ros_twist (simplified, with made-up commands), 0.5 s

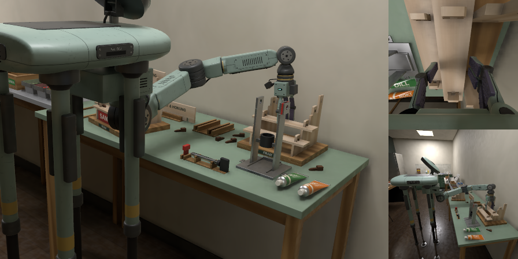R 784 -288 132, 0 -10 -99, 100 -1 0, 68. Base. Camera -743 -991 594, 76 57 -31, 61 -79 6

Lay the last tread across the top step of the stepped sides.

twist: {linear: {x: 0.000, y: 0.000, z: 0.063}, angular: {x: 0.00, y: 0.00, z: 0.00}}
gripper: {position: 0.068}
cmd_vel: {linear: {x: 0.000, y: 0.000}, angular: {z: 0.000}}
